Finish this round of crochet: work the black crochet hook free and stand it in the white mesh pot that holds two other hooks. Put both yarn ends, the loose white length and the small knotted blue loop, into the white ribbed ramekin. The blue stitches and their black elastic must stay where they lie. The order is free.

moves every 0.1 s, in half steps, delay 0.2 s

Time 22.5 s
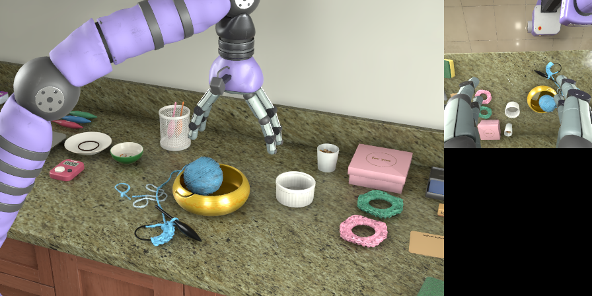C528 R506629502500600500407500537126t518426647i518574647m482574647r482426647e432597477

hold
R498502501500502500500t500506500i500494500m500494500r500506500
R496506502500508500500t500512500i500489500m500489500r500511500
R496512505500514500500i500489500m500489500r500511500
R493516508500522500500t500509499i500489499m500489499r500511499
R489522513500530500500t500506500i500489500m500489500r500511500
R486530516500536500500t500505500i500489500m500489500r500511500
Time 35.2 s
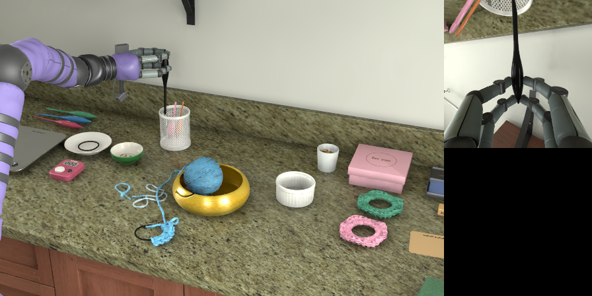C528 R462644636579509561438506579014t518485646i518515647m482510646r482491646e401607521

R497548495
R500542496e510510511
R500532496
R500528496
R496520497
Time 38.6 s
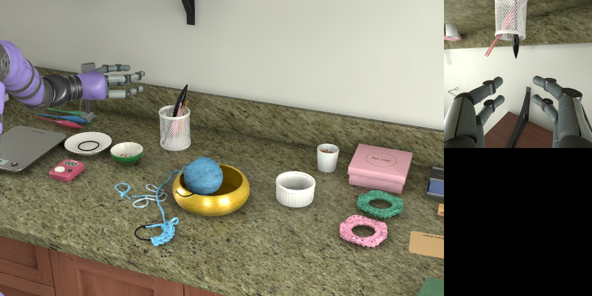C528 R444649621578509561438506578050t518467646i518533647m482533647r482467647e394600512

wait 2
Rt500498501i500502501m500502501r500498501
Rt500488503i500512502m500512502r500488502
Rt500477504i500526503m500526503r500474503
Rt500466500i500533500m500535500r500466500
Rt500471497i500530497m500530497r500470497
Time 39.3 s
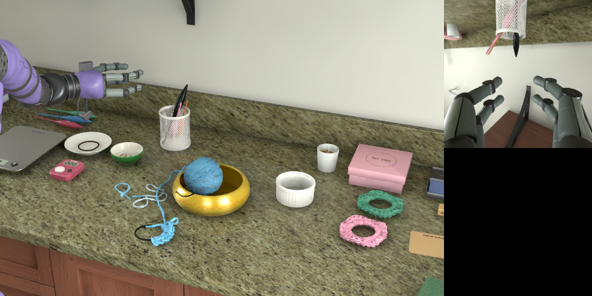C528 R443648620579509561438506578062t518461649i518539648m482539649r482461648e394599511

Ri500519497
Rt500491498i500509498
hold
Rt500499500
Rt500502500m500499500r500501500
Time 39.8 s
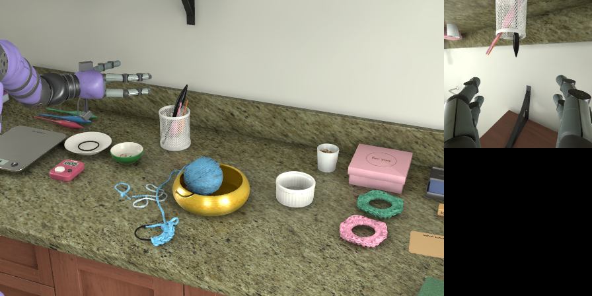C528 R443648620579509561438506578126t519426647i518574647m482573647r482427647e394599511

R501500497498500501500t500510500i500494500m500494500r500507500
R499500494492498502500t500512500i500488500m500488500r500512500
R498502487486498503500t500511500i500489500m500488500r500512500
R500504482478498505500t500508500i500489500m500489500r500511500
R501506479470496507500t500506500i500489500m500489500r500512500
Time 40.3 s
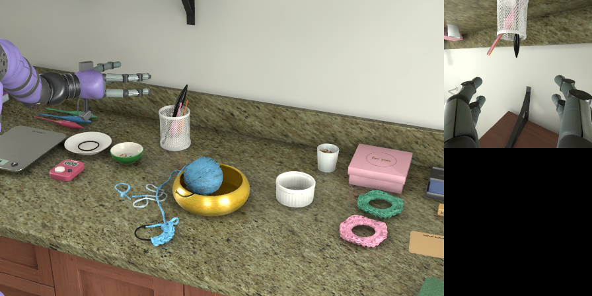C528 R443648619578513561438509578113t518436647i518565647m482565647r482436647e394598509

R500506473464494509500t500504500i500489500m500489500r500512500
R499508467456490511500t500505500i500489500m500489500r500511500
R500510464451488514500t500506499i500489498m500489497r500512495
R500512462449486515500t500508500i500489495m500489493r500512491
R499512462447482516500t500508500i500488490m500488488r500513486
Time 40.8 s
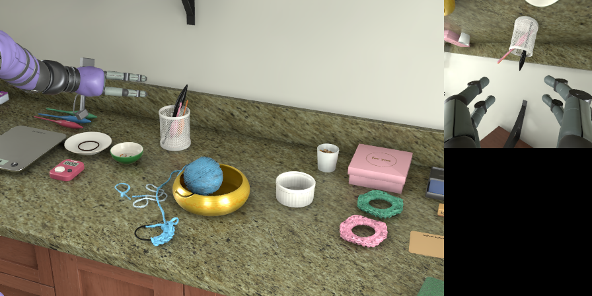C528 R443651612572539557432528567088t518445647i518550647m482549647r482452647e395593499

R498512461448480518500t500509498i500487486m500488487r500511488
R500514462449478519500t500509494i500489488m500489490r500511492
R500514462452476520500t500509491i500490493m500489495r500510497
R499516462456472523500t500510488i500492498m500492498r500503499
R499520462458472524500t500511489i500494499m500496499r500504499
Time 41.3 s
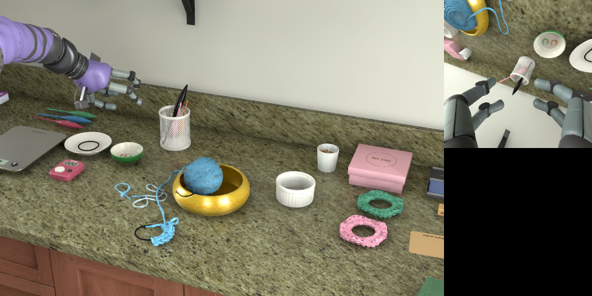C528 R442656601554573541416541536055t518459643i518530632m482530632r482472631e400591494

R500524462460472523500t500509493m500497500r500502500
R500532462463472524500t500508497
R500540462467474524500t500497502i500499500m500499500r500501500
R500550462473476523500t500501498i500495498m500495498r500505498
R500556460477478521500t500503499i500499500m500500499r500501500
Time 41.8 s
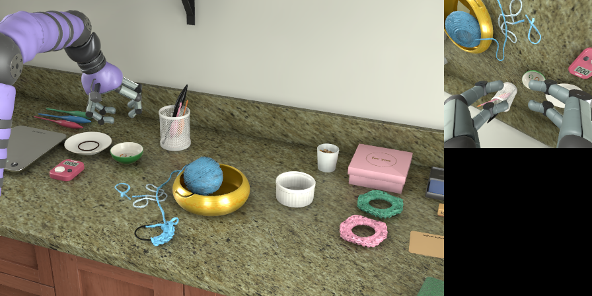C528 R441663589527594520404528498034t518473631i518523630m482523631r482477631e408594497

R499558462481480519500t500505497i500497499m500497499r500503499
R500558469484484517500t500507498i500495498m500495498r500505498
R500552473488486515500t500502501i500502501m500502501r500498501
R500542478490490512500t500501501m500503501r500497501
R500532482493492508500
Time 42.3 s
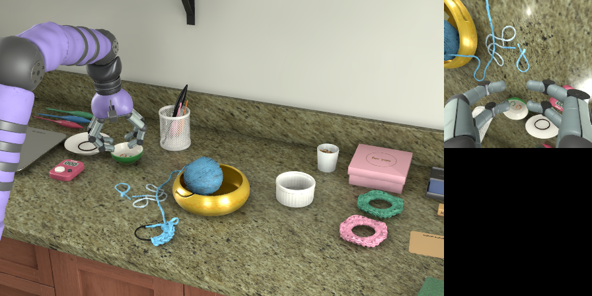C528 R441678580508600506403509478028t518476629i518520629m482520629r482480629e414596498

R501520488496494505500
R501510493497498504500
hold
hold
R500500500
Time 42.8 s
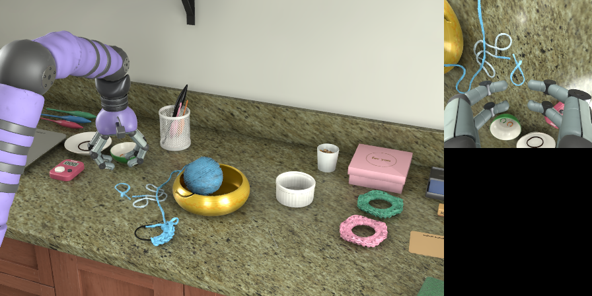C528 R440686576500600500404500471029t518477630i518523631m482523630r482477630e418598500

R500508500
R500518500
R502532499
R502542499
R502544499
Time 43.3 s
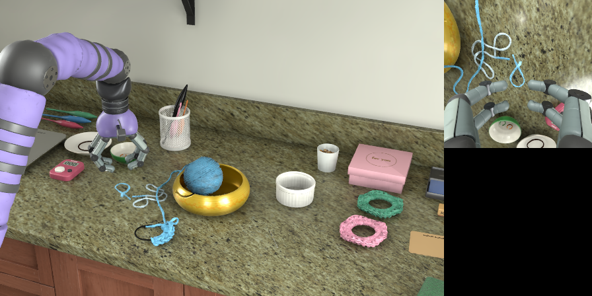C528 R440689576500600500404500471029t518477630i518523631m482523630r482477630e419599501

R502544499
R502538499
R500528500
R497518499502500499500
R499512498
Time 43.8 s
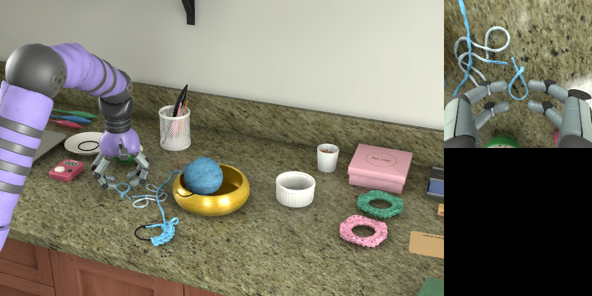C528 R441700576500600500404500471029t518477630i518523631m482523630r482477630e421601504

hold
hold
Rt500506501i500496501m500496501r500504501
hold
Ri500496501m500496501r500505501
R500506500i500495500m500495500r500505500
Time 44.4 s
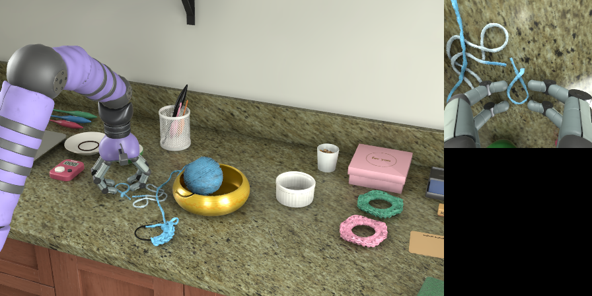C528 R441702576500600501404500471028t518478630i518522630m482523630r482477630e421601504

Rt500502500i500495500m500495500r500505500
Ri500495500m500495500r500505500
Rt500502500i500496500m500495500r500505500
Rt500503500i500496500m500495500r500505500
Ri500496501r500505501
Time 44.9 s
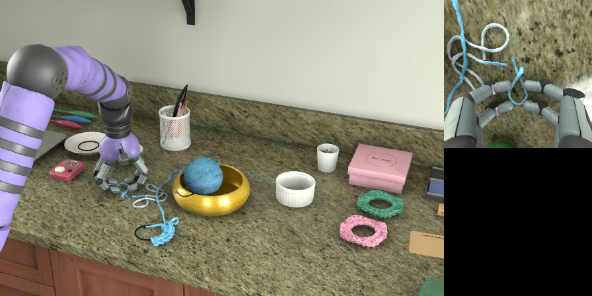C528 R441702576500600501404500471016t518484630i518516630m482516630r482485630e421601504

Rt500503501i500496501m500496501r500504501
Rt500503501i500496501m500496501r500504501
Rt500504500i500496500m500496500r500505500
Rt500504500i500495500m500495500r500505500
Rt500504500i500495500m500495500r500505500
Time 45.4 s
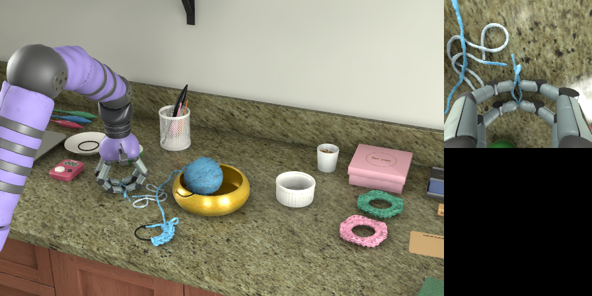C528 R441702576500600501404500471005t518488630i518510630m482509631r482491631e421601504

Rt500504500r500505500
Rt500505500i500495500m500494500r500506500
Ri500494499m500499499r500501499
Rt500502498i500496498m500495497r500505497
Rt500505496i500491494m500491494r500509494
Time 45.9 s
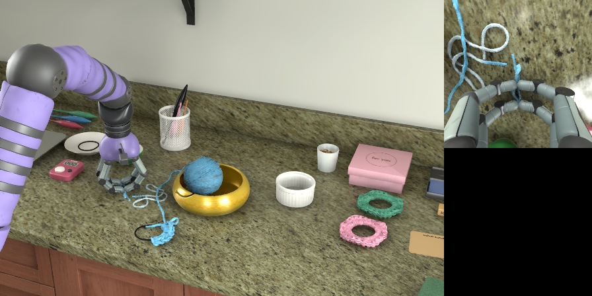C528 R441701576500600501404501471000t518492632i518507632m482508632r482492632e421601503

Rt500508494i500488492m500487492r500513492
R500506500
R499502498i500488493
R499494498
R500482500
R500468500
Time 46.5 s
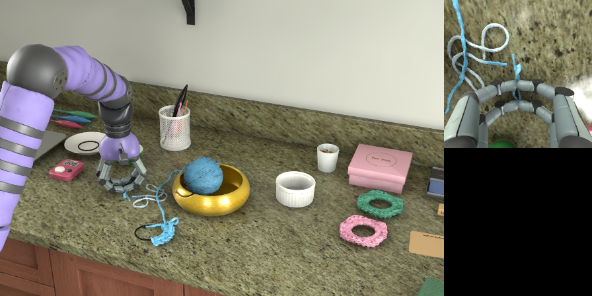C528 R441701575500600500404500471000t518492631i518506631m482508631r482493631e421601503

R499456498
R500448500
R500448500
R500456500
R500468500
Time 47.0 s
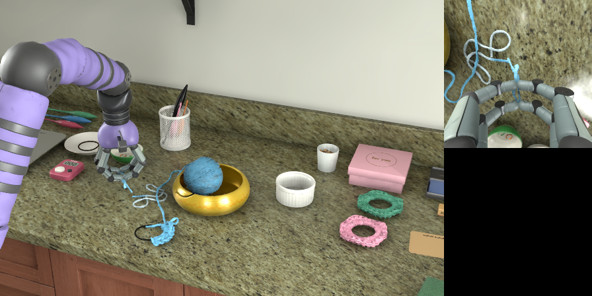C528 R441691575500600501404500471000t518492631i518506631m482508631r482493631e419598500

R500484500
R500494500
hold
hold
R509494500500504500500
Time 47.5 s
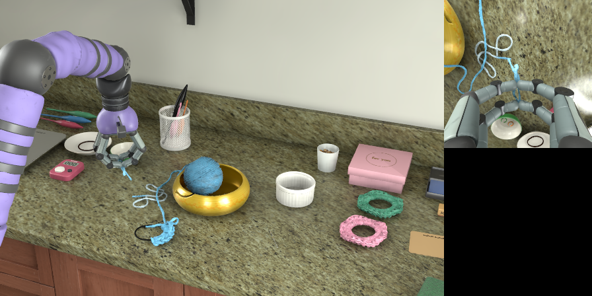C528 R441685575500600500404500471000t518492631i518506631m482508631r482493631e418597499

R519484497502510499500
R531474495504514498500
R545462495505520497500
R560452494507528496500
R572444492508532494500
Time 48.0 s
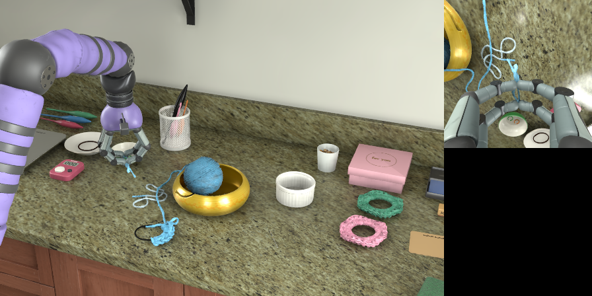C528 R446680575501600502402502479000t518492631i518506631m482508631r482493631e418597497

R581444492510536493500
R588452491511540495500
R596462491512542494500
R601472491514542493500
R605482491514544493500
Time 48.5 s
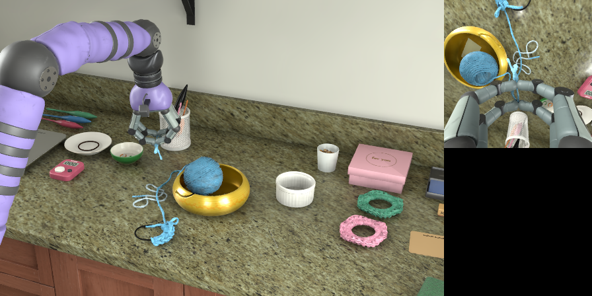C528 R466667573507599509401507510000t518492631i518506631m482508631r482493631e420597495

R610490491516546492500
R613494492516546492500
R613496492517546494500
R614496493519544493500
R613498492518542491500
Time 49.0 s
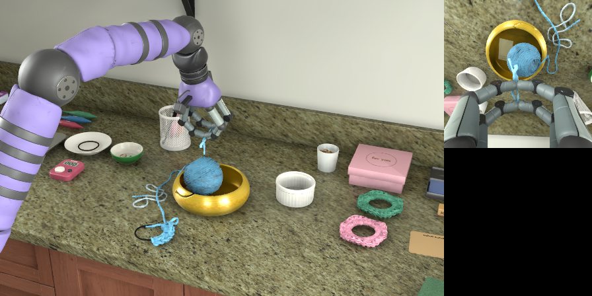C528 R499662571521596518417508555000t518492631i518506631m482508631r482493631e432603498

R606502493516538492500
R602510493514534493500
R596518494514530493500
R587526494512526494500
R573538494509520495500r500513492
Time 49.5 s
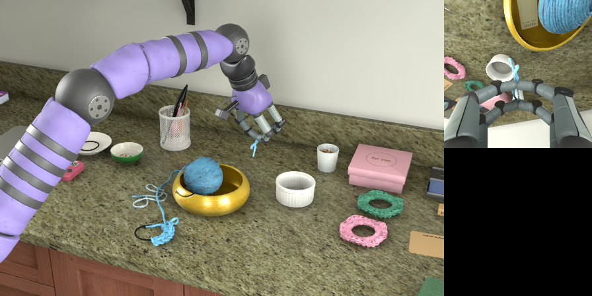C528 R529664569534591522443502582000t518492631i518506631m482507631r482493631e445615503

R560546494507514496500
R543548496505510497500
R525550496504508498500
R509548495
R497546495
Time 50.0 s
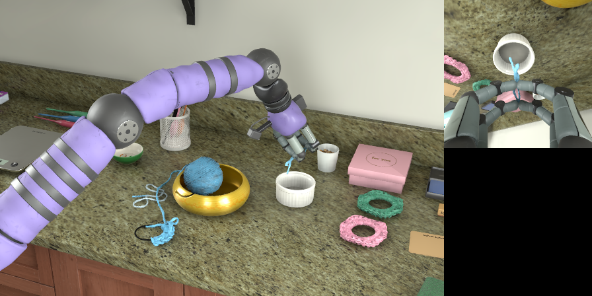C528 R546675567540589522457497590000t518492631i518506631m482507631r482493631e453625505

R492536493
R490528494
R490516494
R492510497
R495504498
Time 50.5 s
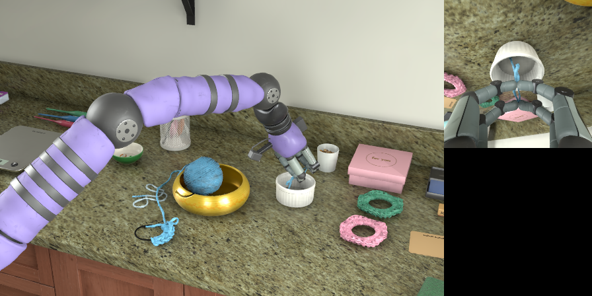C528 R545686566541588522458497591000t518492631i518506631m482507631r482493631e452623504

hold
R500500500
hold
Rt500508495
Rt500504496i500494495m500493495r500507494
Rt500496499i500505499m500504499r500496498
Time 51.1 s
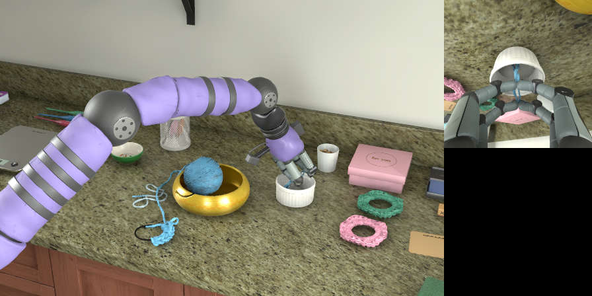C528 R545687566541588522458497591000t518492631i518506631m482507631r482493631e451622504

Rt500490500i500512500m500511500r500489499
Rt500489500i500513500m500512500r500488499
hold
Rt500497500i500504500m500504500r500496500
hold
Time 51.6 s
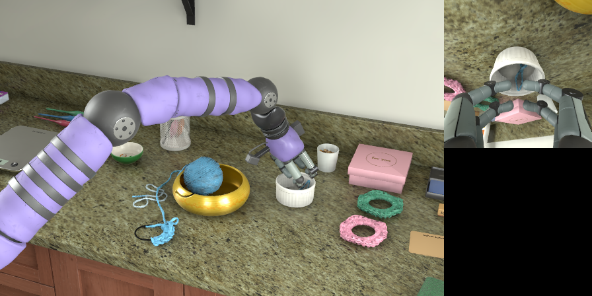C528 R545687566541588522458497591021t518481631i518518630m482518631r482482630e451622504

R499498498i500501500m500501500r500499500
R496492500500502500500t500497500i500504500m500504500r500496501
R491484500501502502500
R483474502502502504500
R477464503502504504500r500499500
R464456505501508506500
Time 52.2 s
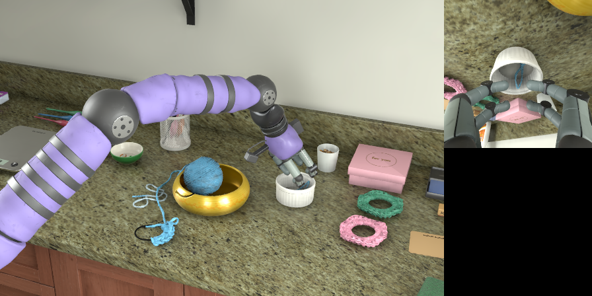C528 R544685566541589522458496591027t518478631i518522630m482522631r482478631e451621504

R452452507503514510500
R437452510506520515500
R426454509505524518500
R415458510504530521500
R407466512505534522500
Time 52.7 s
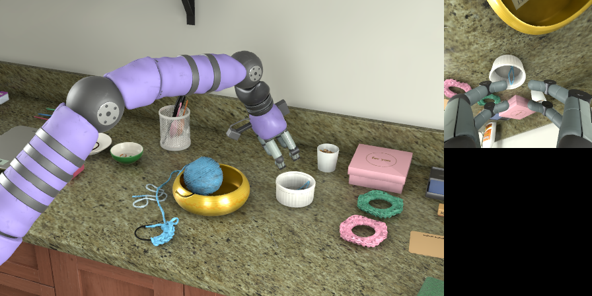C528 R530672568535592521472489595030t518477631i518523630m482523631r482477631e441613503

R401474513504538525500
R396480513502542526500
R397486515499542525500
R397490515497540524500
R403498512496536522500
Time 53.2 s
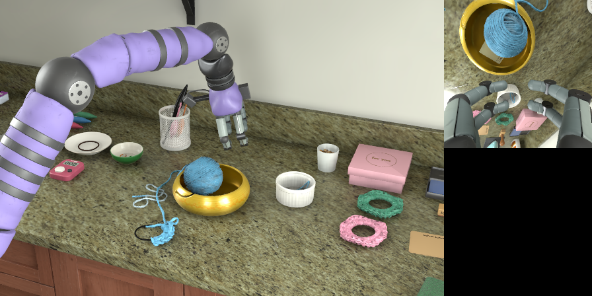C528 R502665571520597514510484598030t518477631i518523630m482523631r482477631e429605505

R407508512496532518500
R412516512496526513500
R418526511495520512500
R426536509494516510500
R431542511495512507500
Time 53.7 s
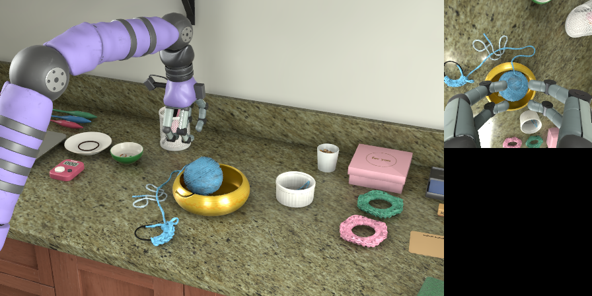C528 R476667574507600506541492591030t518477631i518523630m482523631r482477631e419601505

R437540510496508506500
R446538505496506505500
R457532504497504504500
R464524505497502504500
R475516504
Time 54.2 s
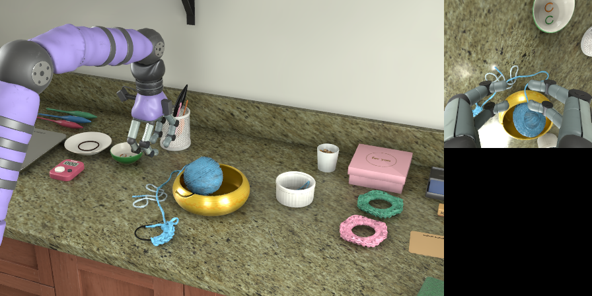C528 R458678576501600501550499586030t518477631i518523630m482523631r482477631e414600506

R484512504498502501500
R491506500
hold
hold
hold
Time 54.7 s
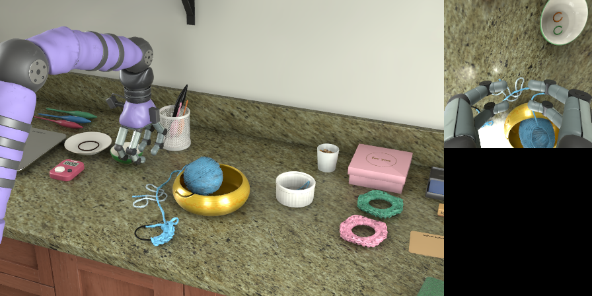C528 R453681577500600500552500586030t518477631i518523630m482523631r482477631e412600507

R500510500
R500522500
R501540502
R501554502
R500560500
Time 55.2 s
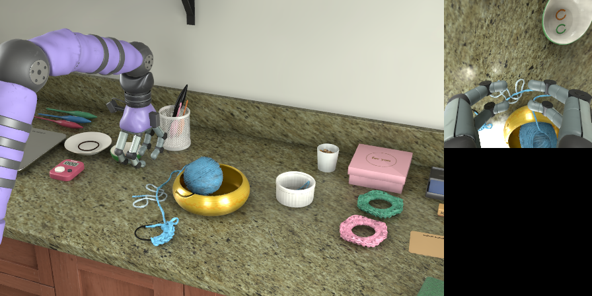C528 R453686577500600500552500586030t518477631i518523630m482523631r482477631e413601508

R498556501503498501500
R498546501
R500534500
R500524500
R499514498
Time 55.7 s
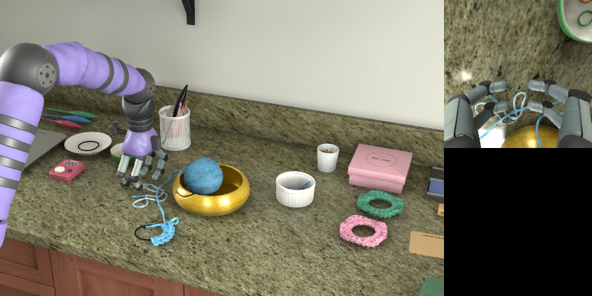C528 R453700578500600501551500586030t518477631i518523630m482523631r482477631e415603512

R500506500
R500506500
Rt500503501i500498501m500498501r500502501
Rt500505501i500495501m500496501r500504501
Rt500505500
Ri500495500m500495500r500505500
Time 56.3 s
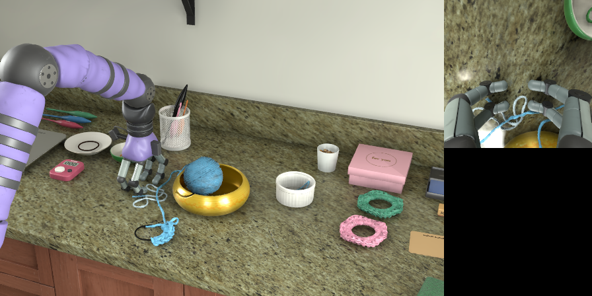C528 R453702577500600501551499586028t518478630i518522630m482523630r482478630e415604512

Rt500502500i500495500m500495500r500505500
Rt500502500i500495500m500495500
Ri500495500m500496500r500504500
Rt500503501i500495501m500496501r500504501
Rt500503501i500495501m500496501r500504501
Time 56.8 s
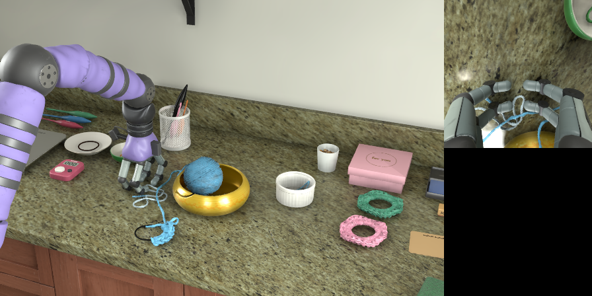C528 R453702577500600501551499586015t518484630i518514630m482516630r482485630e415604512

Rt500503501m500496501r500504501
Rt500504500i500495500m500495500r500504500
Rt500504500i500495500m500495500r500505500
Rt500504500i500495500m500495500
Rt500504500i500495500m500496500r500504500
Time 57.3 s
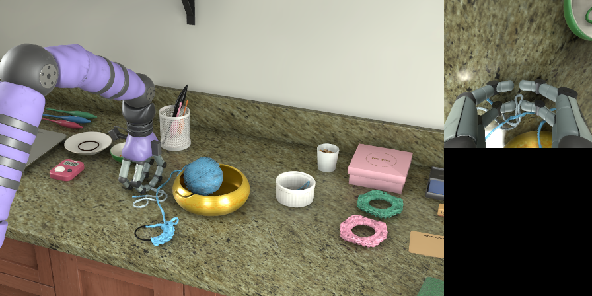C528 R453702577500600501551499586005t518488630i518509631m482511630r482489630e415604512

Rt500504500i500495500m500496500r500504500
Rt500504500i500495500m500495500
Rt500504500i500495500r500505500
Rt500505500m500495500
Rt500505499m500499499r500501499
Rt500506499
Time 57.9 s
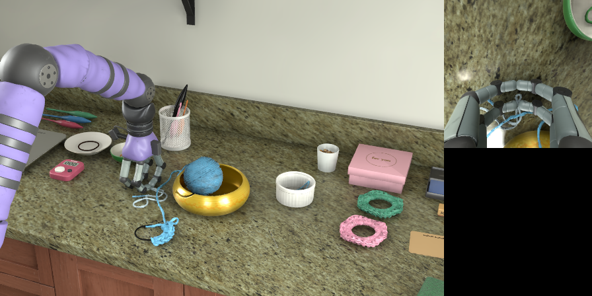C528 R453701578500600501551499586000t518492631i518504632m482508631r482492631e415603512

hold
hold
Rt500506499
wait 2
Rt500502497i500495497m500497498r500503498
Rt500505496i500491494m500493496r500507496
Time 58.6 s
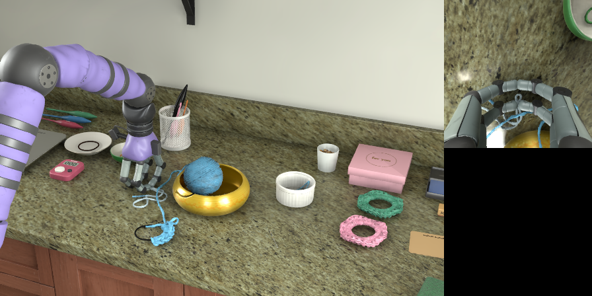C528 R453701577499600501551499586000t518494632i518505632m482508631r482491631e415603512

Rt500507494i500487492m500489494r500510494
Rt500508495m500489494r500511494
R498504501t500508495i500487493
R495500503
R488496506
R478490509
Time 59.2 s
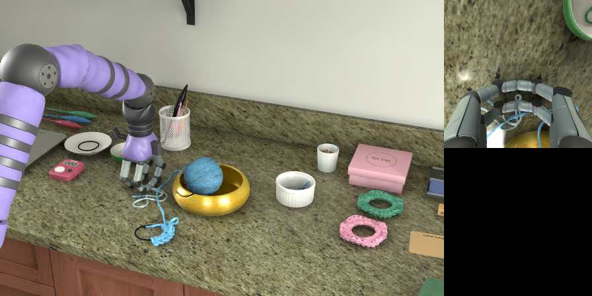C528 R453701577499600501551499586000t518494631i518505631m482507630r482492630e415604512

R469484514499500498500
R462480517
R457478522
R459474521
R464462517
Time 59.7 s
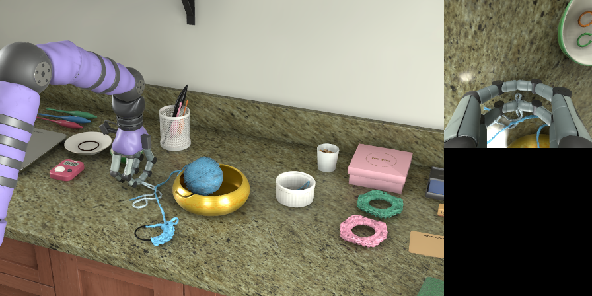C528 R446699581500600500551500586000t518494631i518505631m482507631r482492631e412603512

R471446513
R481432507
R489420505
R493412504
R495410503
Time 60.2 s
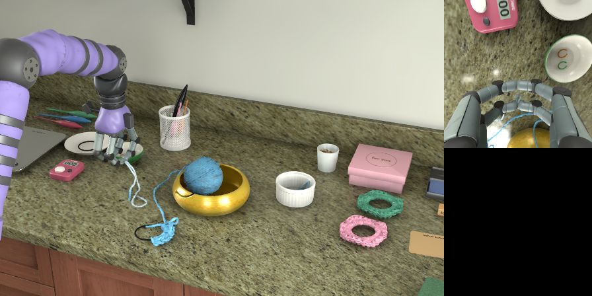C528 R437684585500600500551499586000t518494631i518505632m482507631r482492631e407600510

R496410502
R496412502
R496422502
R496438502
R498456501
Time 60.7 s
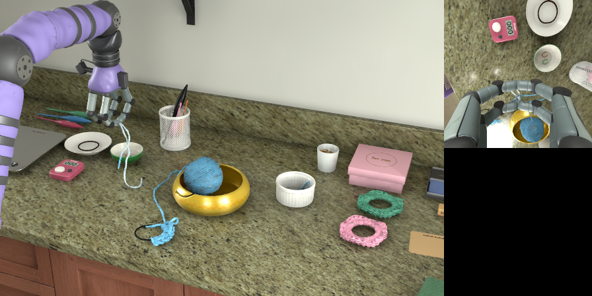C528 R436659586500600501551499586000t518494631i518505632m482507631r482492631e406599508

R497472499
R499486498
hold
hold
hold
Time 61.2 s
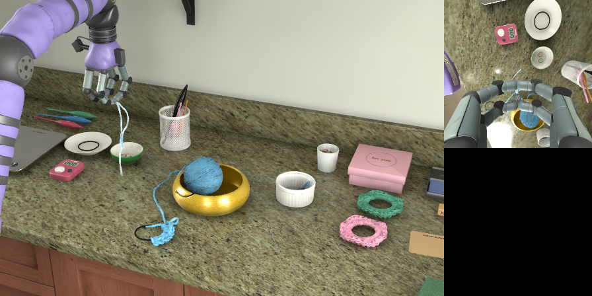C528 R435650586500600500551500586000t518494631i518505632m482507631r482492631e406599509

R500500500
hold
hold
hold
hold
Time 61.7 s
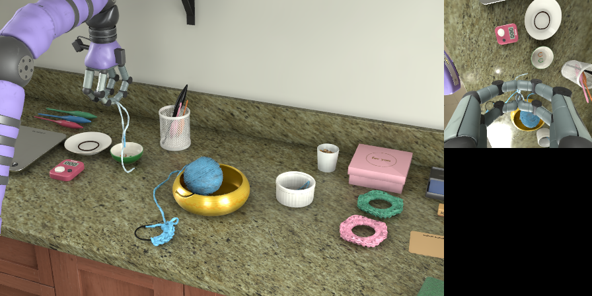C528 R435650586500600500551500586000t518494631i518505632m482507631r482492631e406599509

hold
hold
hold
hold
hold
